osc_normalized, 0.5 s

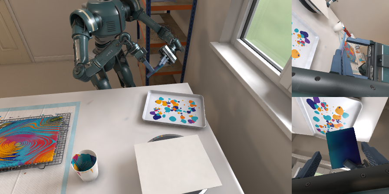R 516 -167 1059, 63 22 -74, -67 64 -37, 96. L 548 -115 1063, 11 -97 -20, -64 -22 73, 1. Camera 1032 -900 1634, -45 60 -66, 80 60 1

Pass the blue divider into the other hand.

[0.037, -0.567, -0.053, -0.465, 0.095, 0.212, -1.00, -0.257, 0.014, 0.090, 0.359, -0.290, -0.146, 1.00]
